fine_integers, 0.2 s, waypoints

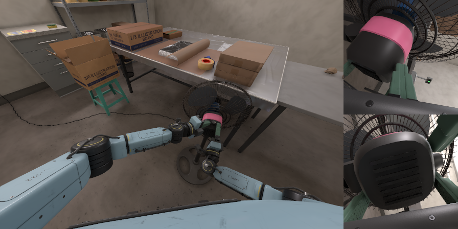R 446 -306 659, 88 -42 21, -19 9 98, 104. L 455 -245 721, 37 -89 -26, 10 -24 97, 0. Camera 98 -8 1198, 68 -9 -73, -13 -99 0
44586,-30615,65946,12090,7600,9363,10418,45464,-24539,72103,18096,3531,2763,0

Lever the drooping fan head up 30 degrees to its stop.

43749,-30178,64331,11476,7472,9472,9226,44524,-24129,70196,18461,3574,2664,11
